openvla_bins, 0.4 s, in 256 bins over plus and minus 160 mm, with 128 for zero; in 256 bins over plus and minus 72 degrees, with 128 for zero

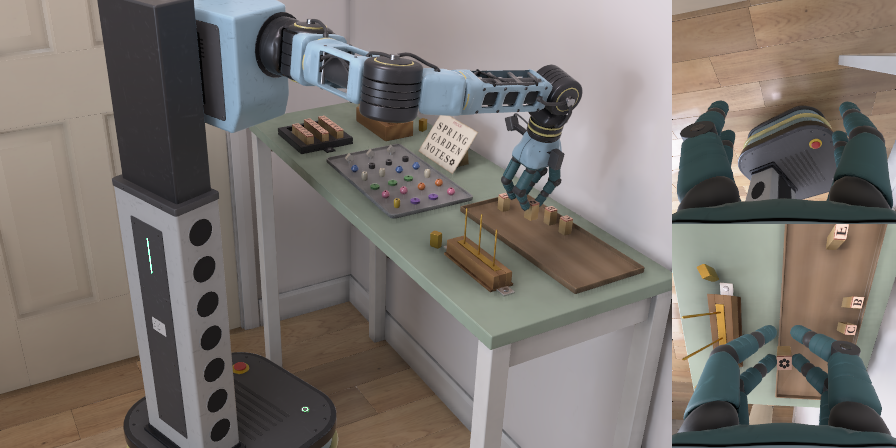R 350 -51 1555, -9 79 61, 86 -25 45, 14, tips 19 -15 131, 19 15 131, -19 16 131, -19 -15 131. L -436 105 2287, 1 88 47, 95 -15 26, 112, tips 19 66 131, 19 -66 131, -19 -66 131, -19 66 131. Base. Camera 1626, -1 -88 -47

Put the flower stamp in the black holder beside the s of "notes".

79 91 197 127 129 129 32 128 128 128 128 128 128 128 127 128 128 128 128 128 128 128 128 128 128 255 128 128 128 128 128 128 128 128 128 128 128 128 128 128 128
